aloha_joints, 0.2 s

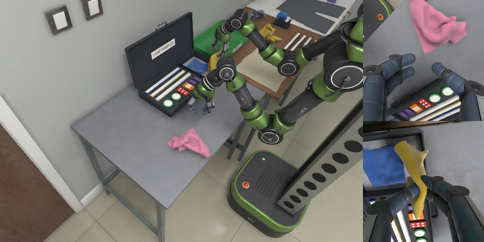R joints -19 30 95 -12 -88 -165, 645 -53 974, -2 0 -100, -100 0 2, 0, tips 0 -12 145, 12 3 147, -12 4 147. L joints 19 9 131 -17 -103 -162, 460 383 991, 0 0 -100, 69 72 0, 24, tips 0 21 145, 12 -20 146, -12 -20 146. Torso joints 598. Base. Camera 115 1000 1761, 37 -52 -77, -77 -63 5
[0.327, 0.162, 2.289, -0.305, -1.796, -2.834, 0.19, 0.000, 0.021, 0.145, 0.012, -0.020, 0.146, -0.012, -0.020, 0.146, -0.325, 0.527, 1.653, -0.204, -1.531, -2.876, 0.00, 0.000, -0.012, 0.145, 0.012, 0.003, 0.147, -0.012, 0.004, 0.147, 0.598, 0.000, 0.000, 0.000]

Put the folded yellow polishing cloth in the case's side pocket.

[0.327, 0.161, 2.289, -0.305, -1.796, -2.834, 0.20, 0.000, 0.022, 0.145, 0.012, -0.021, 0.146, -0.012, -0.021, 0.146, -0.310, 0.576, 1.532, -0.183, -1.495, -2.875, 0.00, 0.000, 0.000, 0.140, 0.012, -0.008, 0.142, -0.012, -0.008, 0.142, 0.598, 0.000, 0.000, 0.000]
